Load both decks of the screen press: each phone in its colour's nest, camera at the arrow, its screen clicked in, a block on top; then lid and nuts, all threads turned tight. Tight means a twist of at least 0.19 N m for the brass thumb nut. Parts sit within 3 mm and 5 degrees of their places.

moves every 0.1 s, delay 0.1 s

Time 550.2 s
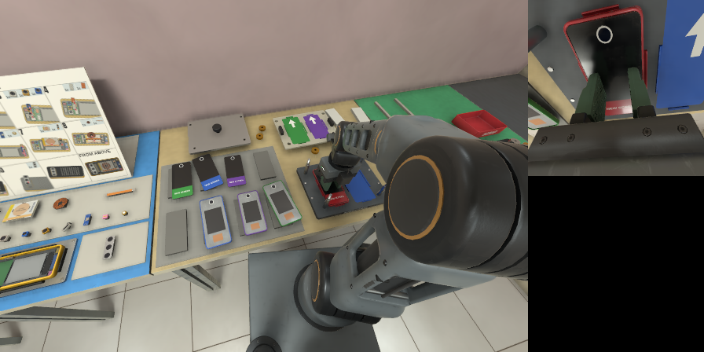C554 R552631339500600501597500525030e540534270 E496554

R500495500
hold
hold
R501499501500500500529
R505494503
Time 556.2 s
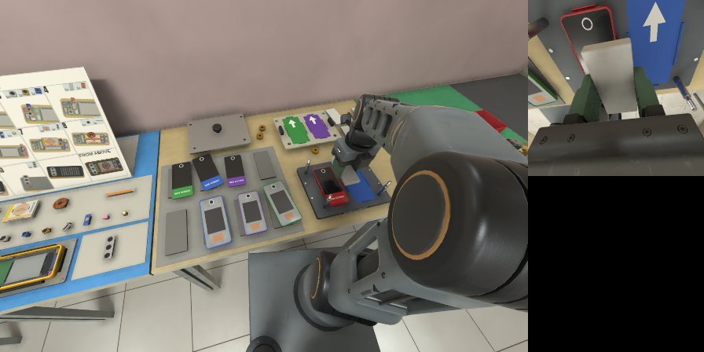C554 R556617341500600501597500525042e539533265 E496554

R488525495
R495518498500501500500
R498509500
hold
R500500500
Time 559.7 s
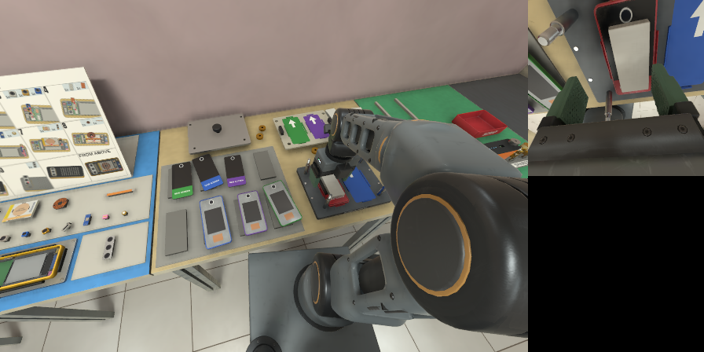C554 R545620337500600500597500524080e539534262 E496554

R451498483500499500500
R450500482500499500500
R450502483
R449504483499498501500
R450504483
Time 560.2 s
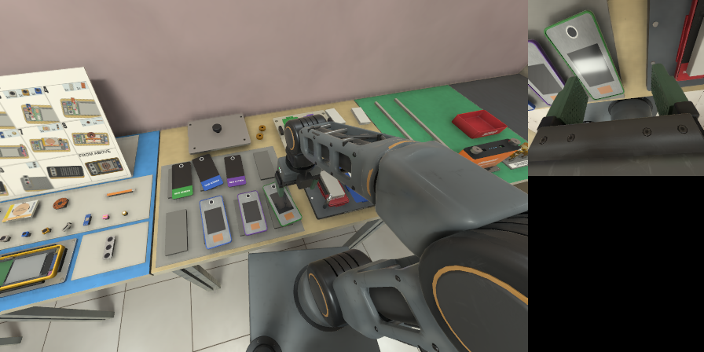C554 R519619328501600501597499526080e543534255 E496554

R450504482500498501500
R450504483
R449504483500499501500
R449504483
R450505483500499501500
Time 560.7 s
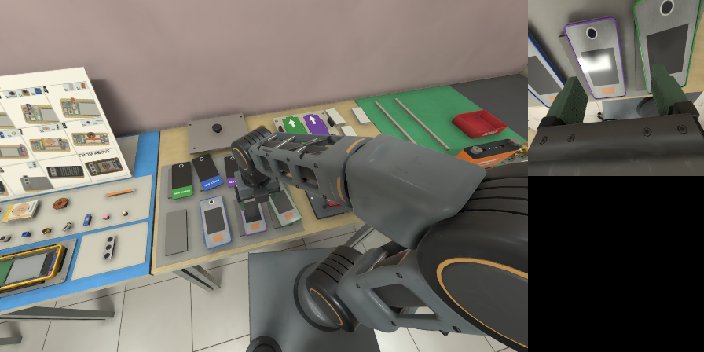C554 R493621319500600501596500529080e544534261 E496554

R450505483
R452506484500499501500
R459506486
R468507489
R478508493
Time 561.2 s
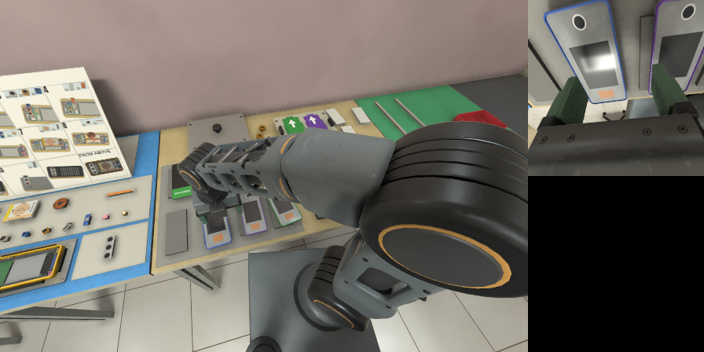C554 R470623310500600501595500530080e534534270 E496554

R487506496500499500500
hold
R499501500
hold
hold
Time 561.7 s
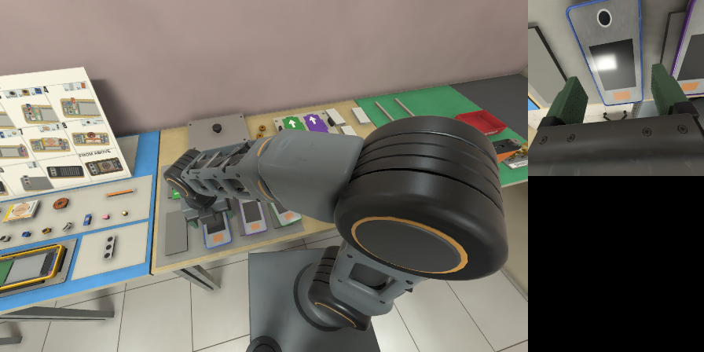C554 R465625309500600501595500531080e530534272 E496554

hold
R500503500
R500507500
R500511500499500500500
R500513500
R499511500
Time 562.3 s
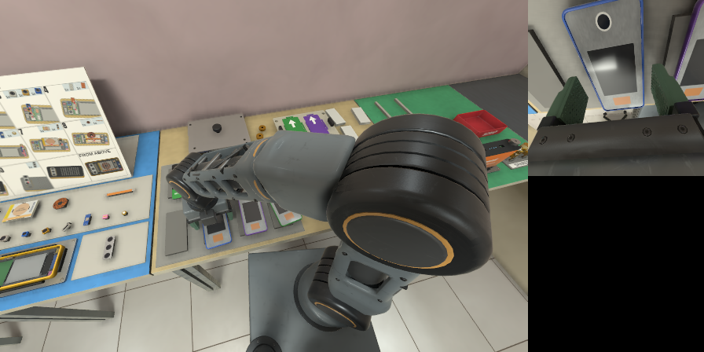C554 R465629309500600500595500531080e528535273 E496554

R499508500
R500504500
hold
hold
R500500500
R500500500500500500482
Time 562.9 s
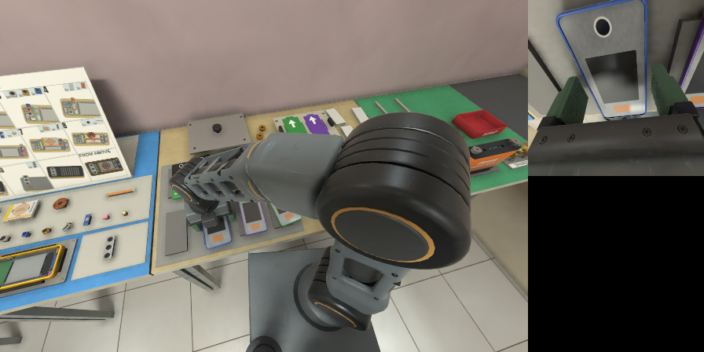C554 R465632309499600500595500531080e526535274 E496554

hold
hold
hold
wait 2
R500499500
R501493501
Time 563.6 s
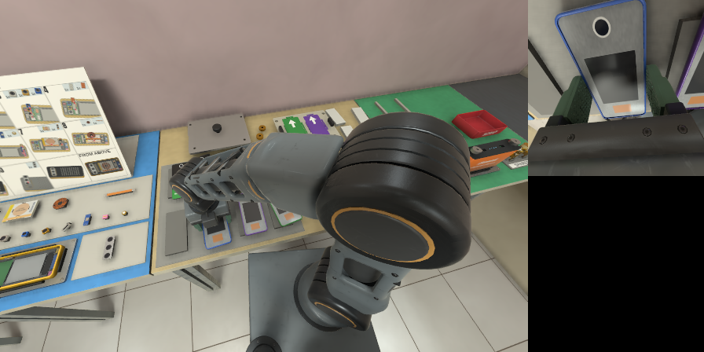C554 R465632309500600500595500531068e526535274 E496554

R502485501
R508475503
R516468505
R529467509
R539471513500501500500
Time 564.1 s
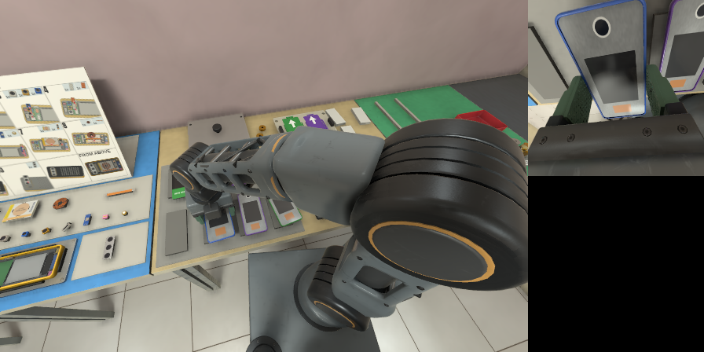C554 R470621311499600500595501531068e533534271 E496554

R545479515
R549485516
R551491516500501499500
R551494516
R552496517500501499500
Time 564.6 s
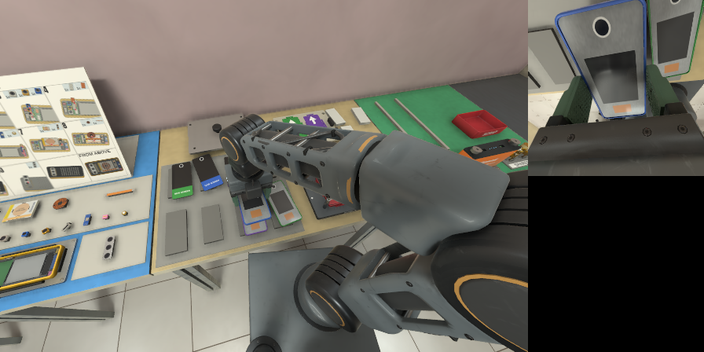C554 R494612318499600500596501529068e546534260 E496554

R552496517
R552496517500501499500
R552496517
R552496516500502500500
R552497517
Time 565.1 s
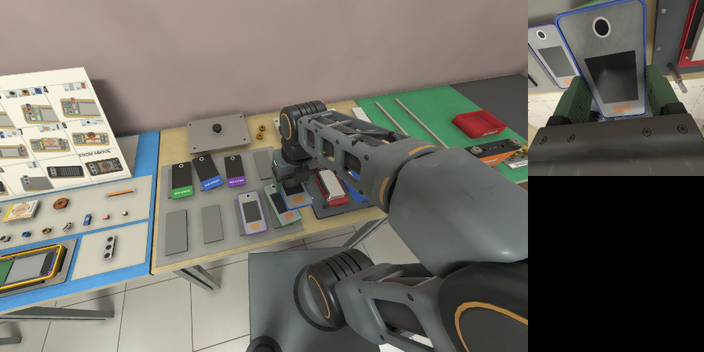C554 R521610327499600500596501528068e545535251 E496554

R552497517
R552497517500501499500
R552497517
R551499517
R551504517500501499500
